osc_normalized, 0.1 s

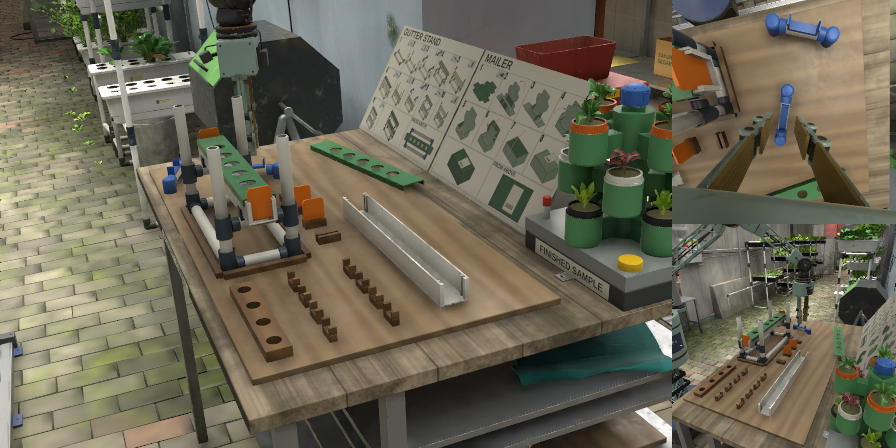R 860 419 102, 0 0 -100, 33 94 0, 44. Base. Camera 476 -1287 628, 29 87 -39, 93 -35 -7

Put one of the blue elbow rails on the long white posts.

[-0.003, -0.001, -0.076, 0.000, 0.000, 0.000, 0.50, 0.000, 0.000, 0.000]
